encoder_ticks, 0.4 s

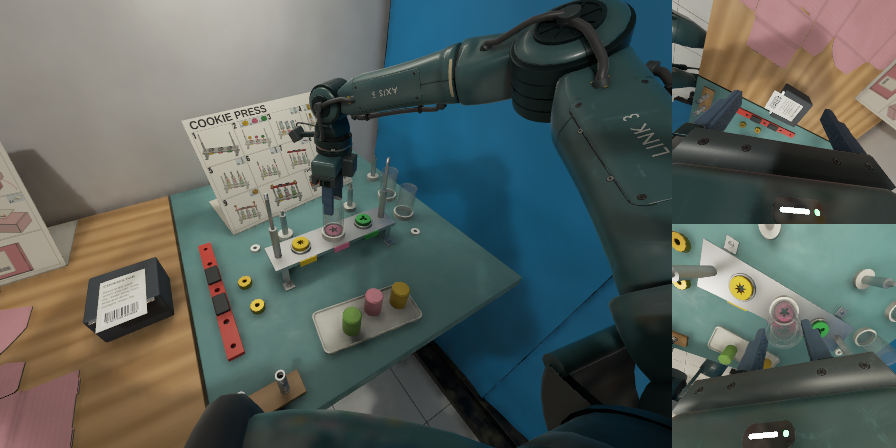R joints 113 23 -128 72 -60 71 164, 564 -178 154, 0 0 -100, 79 -61 0, 47. L joints 119 63 -99 99 -74 104 -24, 432 340 295, 0 0 -100, 88 48 0, 110. Torso joints 375. Base. Head -19 41. Camera 109 -27 510, 71 -24 -66, -33 -95 0
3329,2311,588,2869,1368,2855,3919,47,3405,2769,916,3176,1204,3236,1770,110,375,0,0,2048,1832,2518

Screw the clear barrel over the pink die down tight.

3331,2312,587,2876,1363,2850,3920,62,3405,2769,916,3175,1204,3236,1770,110,375,0,0,2048,1830,2518
